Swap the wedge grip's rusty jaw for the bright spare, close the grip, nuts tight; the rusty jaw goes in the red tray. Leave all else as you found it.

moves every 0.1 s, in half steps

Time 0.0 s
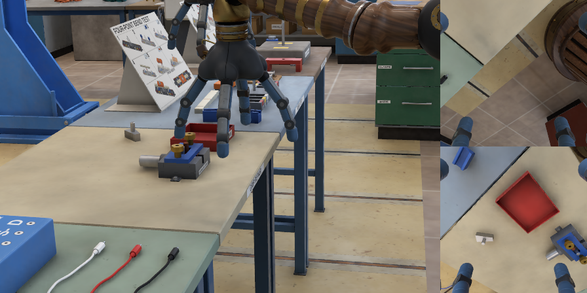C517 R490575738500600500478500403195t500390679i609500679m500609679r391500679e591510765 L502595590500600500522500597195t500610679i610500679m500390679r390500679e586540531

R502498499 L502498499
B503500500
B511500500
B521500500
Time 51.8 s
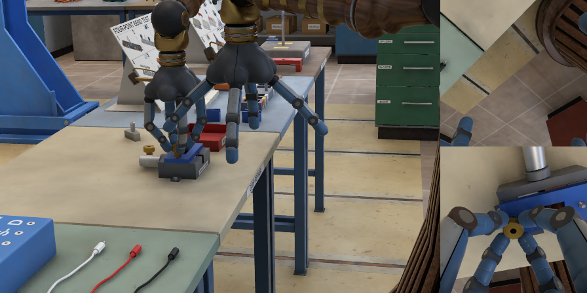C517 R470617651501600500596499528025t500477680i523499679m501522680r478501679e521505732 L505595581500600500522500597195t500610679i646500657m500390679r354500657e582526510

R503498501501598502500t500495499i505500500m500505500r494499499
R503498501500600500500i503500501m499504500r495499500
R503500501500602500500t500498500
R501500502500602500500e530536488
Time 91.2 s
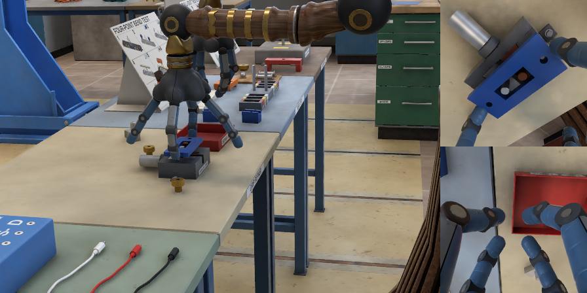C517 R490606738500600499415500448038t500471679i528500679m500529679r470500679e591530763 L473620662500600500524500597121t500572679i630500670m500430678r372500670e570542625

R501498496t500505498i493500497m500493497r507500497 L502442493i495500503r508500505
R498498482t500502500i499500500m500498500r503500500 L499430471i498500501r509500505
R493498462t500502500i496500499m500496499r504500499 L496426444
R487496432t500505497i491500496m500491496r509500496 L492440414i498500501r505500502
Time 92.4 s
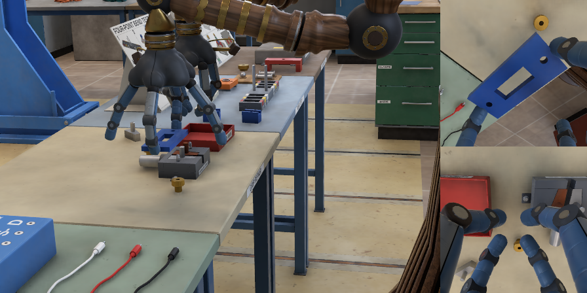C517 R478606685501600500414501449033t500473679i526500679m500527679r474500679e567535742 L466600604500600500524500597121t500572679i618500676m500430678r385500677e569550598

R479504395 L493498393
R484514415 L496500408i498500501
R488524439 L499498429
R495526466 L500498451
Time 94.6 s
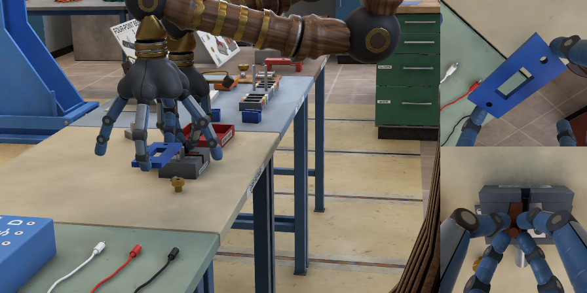C517 R474622667500600500414500448018t500482679i518500680m500519679r482500680e557535729 L465601583500600500524500597121t500572679i616500677m500430678r385500677e567550591

R502508499t500505500i494500500m500494500r506500500
R503502501t500505500i494500499m500494500r506500499
Rt500505500m500494499r502500499
Rt500505497i491500495m500492495r509500495
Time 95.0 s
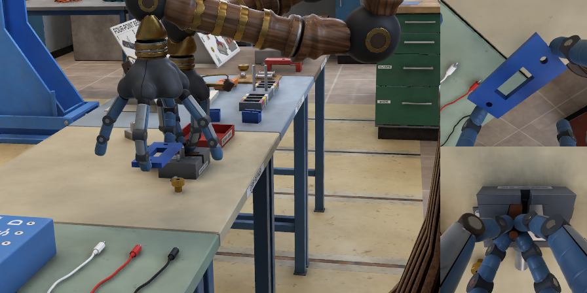C517 R474623667500600500414500448009t500486680i514500680m500515680r486500680e557536728 L465601583500600500524500597121t500572679i616500677m500430678r385500677e567550591

Rt500513491i478500486m500479486r522500486
Rt500521485i466500476m500467476r534500476
R503494501t500523483i464500472m500465473r536500473
R503482501t500523484i465500473m500466474
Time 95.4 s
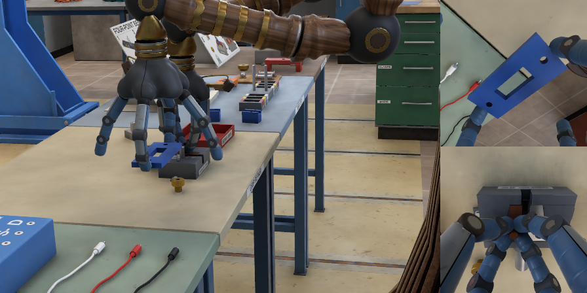C517 R474623667500600500414500448006t500488678i512500679m500513679r487500679e557536728 L465601583500600500524500597121t500572679i616500677m500430678r385500677e567550591

R502468499r535500474
R502454499t500522485i465500474
R503446503
R503444509
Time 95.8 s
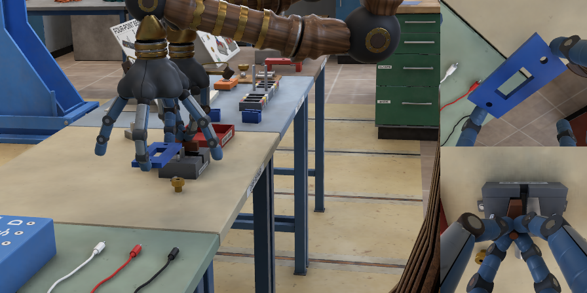C517 R474616667500600500414499448005t500488678i512500679m500513678r487500679e557535730 L465601583500600500524500597121t500572679i616500677m500430678r385500677e567550591

R506450523e495490523
R511468556
R517486587
R522496602
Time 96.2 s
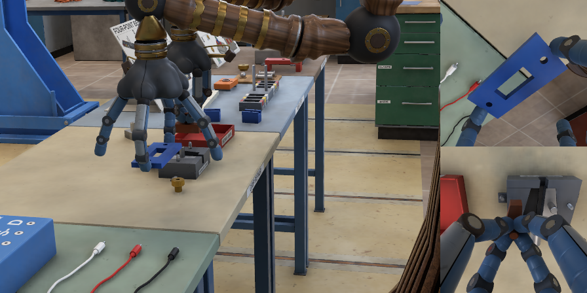C517 R475607679499600500414499448005t500488678i512500679m500513678r487500679e563535737 L464601583500600500524500597121t500572679i616500677m500430678r385500677e567550591

R524498608e545498550
R523498611
R520498609 L504498501
R519504599
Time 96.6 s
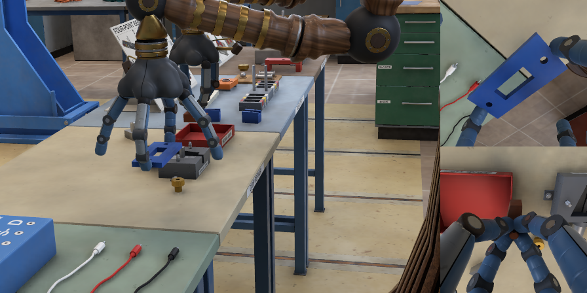C517 R480607702499600499414499448005t500488678i512500679m500513678r487500679e575535748 L465601583500600500524500597121t500572679i616500677m500430678r385500677e567550591

R518510591
R514520571
R511526551e508492518
R507526525
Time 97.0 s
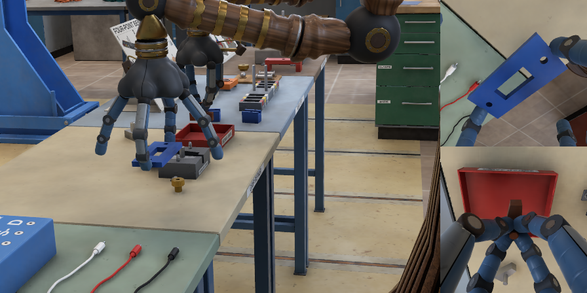C517 R483612719500600499414499448005t500488678i512500679m500513678r487500679e581534753 L465601583500600500524500597121t500572679i616500677m500430678r385500677e567550591

R503520509502500499500
hold
R504500499
hold
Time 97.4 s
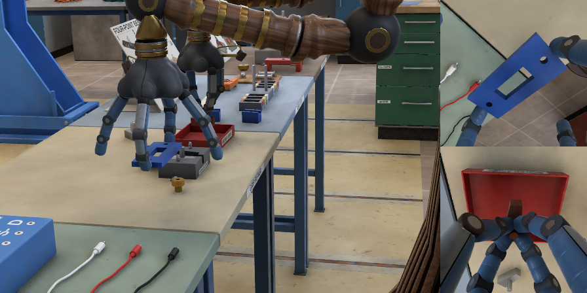C517 R483615720500600500414500448005t500488678i512500679m500513678r487500679e582534753 L465601583500600500524500597121t500572679i616500677m500430678r385500677e567550591

hold
hold
hold
R501496497
R501496496
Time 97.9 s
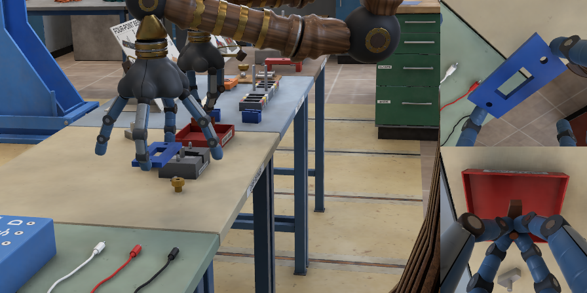C517 R483615720500600500414500448005t500488678i512500679m500513678r487500679e582534753 L465601583500600500524500597121t500572679i616500677m500430678r385500677e567550591

hold
hold
hold
R502516499
R502534499
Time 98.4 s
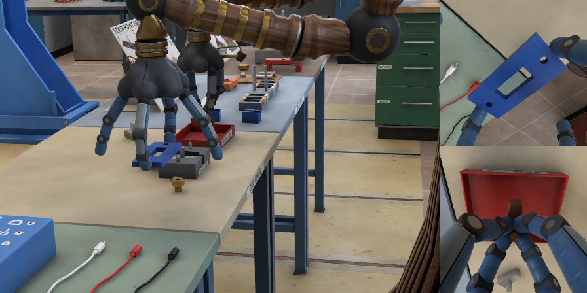C517 R483615720500600500414500448005t500488678i512500679m500513678r487500679e581534753 L465601583500600500524500597121t500572679i616500677m500430678r385500677e567550591

R504542499
R502538499
R502526499
R502514499
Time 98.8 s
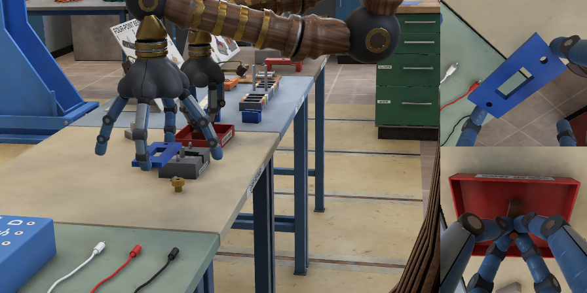C517 R483625720501600500414500448005t500488678i512500679m500513678r487500679e581536750 L465601583500600500524500597121t500572679i616500677m500430678r385500677e567550591

R502504499
hold
R504498499
hold
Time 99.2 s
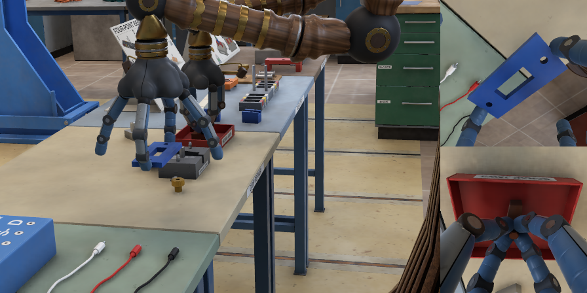C517 R483626720500600500414500448005t500488678i512500679m500513678r487500679e581536750 L465601583500600500524500597121t500572679i616500677m500430678r385500677e567550591

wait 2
Rt500511493i481500488m501481488r519500488
R502498499500502500500t500499500i499500500m500499500r501500500
R502498499500504500500i501500500m500501500r499500500
Rt500499500i501500500m500501500r499500500
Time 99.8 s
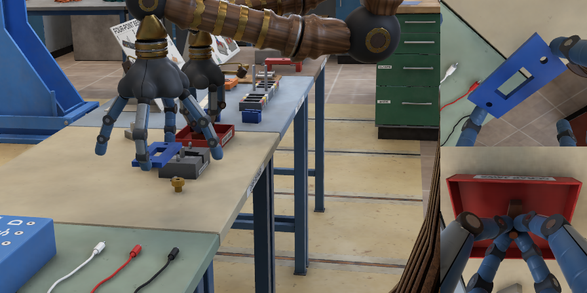C517 R483626720500600500414500449008t500486678i514500680m500514679r486500680e581536750 L465601583500600500524500597121t500572679i616500677m500430678r385500677e567550591

R502498499500504500500t500499499i501500499m500502499r499500499
R502496499t500498499i502500499m500502499r498500499
R502484499t500491500i510500499m500509499r491500499
R502468499t500489501i512500500m500511501r487500500
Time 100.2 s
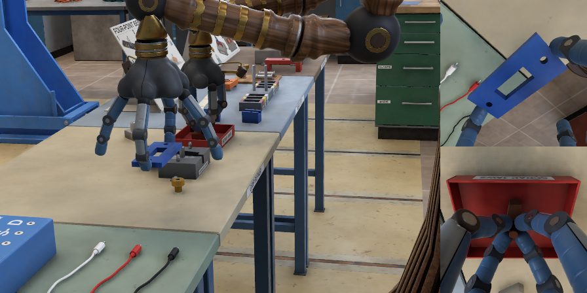C517 R483625720500600500413500451016t500482678i517500678m500518678r482500678e582536750 L465601583500600500524500597121t500572679i616500677m500430678r385500677e567550591

R500454500500504500500m500509501r490500501
R494448502500508500500r495500501
R467450509500518500500r499500500e465486508
R436456518500528500500e434478506
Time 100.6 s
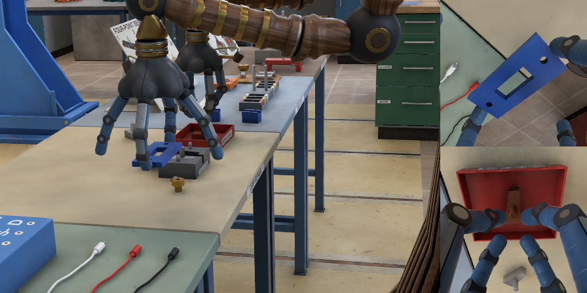C517 R481616720500600500410500455033t500474679i527500679m500527679r473500679e579535751 L465601583500600500524500597121t500572679i616500677m500430678r385500677e567550591

R414472527502534499500e415472499
R402488529500536500500e405466494
R397494533501536502500e402460491
R399494532501536502500e402454487
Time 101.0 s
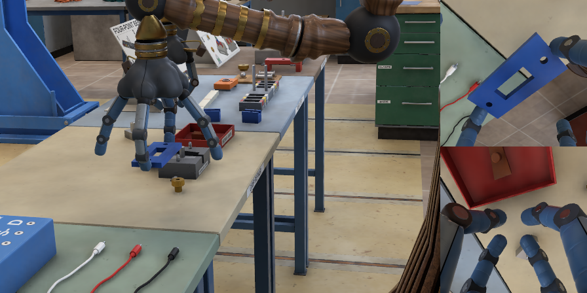C517 R459611727501600500401501483033t500474679i527500679m500527679r473500679e559527751 L464601583500600500524500597121t500572679i616500677m500430678r385500677e567550591

R406496528501534504500e407452481
R414496527501532504500e412452477
R428500525501528504500
R445502519501522504500
